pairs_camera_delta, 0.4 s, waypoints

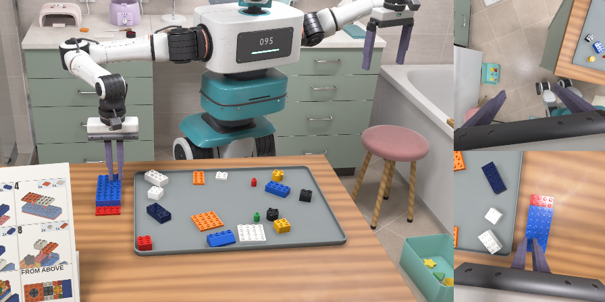R -305 66 1514, -5 88 47, -99 3 -15, 14. L 475 -269 1677, -5 88 47, -87 20 -45, 128. Base. Camera 838, 5 -88 -48

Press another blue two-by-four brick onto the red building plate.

R: position x=-2 y=+22 z=+12 rotation rx=+0.2 ry=+0.1 rz=-0.1 | L: position x=+0 y=+1 z=-1 rotation rx=+0.1 ry=+0.0 rz=+0.0 | base forward=+0 left=+0 turn_left=+0.0
